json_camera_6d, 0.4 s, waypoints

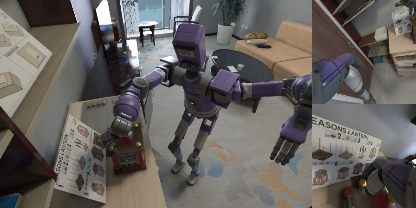R -220 220 824, 7 79 61, -83 -30 48, 19, tips 13 28 125, 23 63 125, 6 61 125, -10 43 56. L 448 156 609, 4 78 63, 66 -49 57, 96, tips 15 12 123, 21 -106 124, 4 -106 125, -13 -107 122. Base. Camera 893, -4 -77 -63
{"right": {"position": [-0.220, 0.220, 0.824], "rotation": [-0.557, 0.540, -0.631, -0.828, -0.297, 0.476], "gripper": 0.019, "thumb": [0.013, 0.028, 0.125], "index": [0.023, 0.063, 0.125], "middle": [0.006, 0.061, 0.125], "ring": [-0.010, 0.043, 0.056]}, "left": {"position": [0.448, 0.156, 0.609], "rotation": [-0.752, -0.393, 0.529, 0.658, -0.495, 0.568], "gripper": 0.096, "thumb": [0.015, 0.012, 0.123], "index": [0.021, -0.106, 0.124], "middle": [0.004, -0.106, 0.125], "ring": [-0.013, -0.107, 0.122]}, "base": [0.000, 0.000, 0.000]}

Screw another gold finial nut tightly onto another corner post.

{"right": {"position": [-0.221, 0.221, 0.823], "rotation": [-0.076, 0.633, -0.770, -0.993, 0.020, 0.114], "gripper": 0.025, "thumb": [0.014, 0.024, 0.124], "index": [0.023, 0.066, 0.125], "middle": [0.006, 0.065, 0.125], "ring": [-0.010, 0.044, 0.056]}, "left": {"position": [0.447, 0.157, 0.609], "rotation": [-0.752, -0.393, 0.529, 0.658, -0.495, 0.568], "gripper": 0.096, "thumb": [0.015, 0.012, 0.123], "index": [0.021, -0.106, 0.124], "middle": [0.004, -0.106, 0.125], "ring": [-0.013, -0.107, 0.122]}, "base": [0.000, 0.000, 0.000]}
